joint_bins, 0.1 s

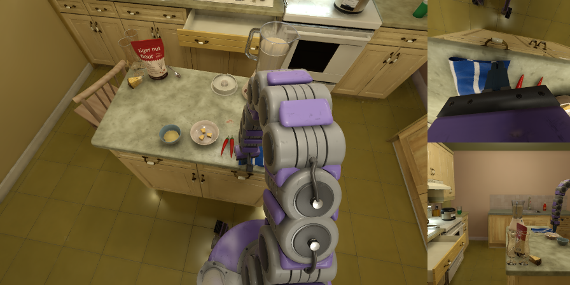R joints -21 16 -1 30 4 3 -10, 423 149 964, 0 -1 -100, -48 88 -1, 2. Torso joints 253. Base. Camera 37 165 1784, 46 16 -87, 32 -95 0

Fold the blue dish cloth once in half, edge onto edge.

128 128 128 128 128 128 128 44 128 128 128 128
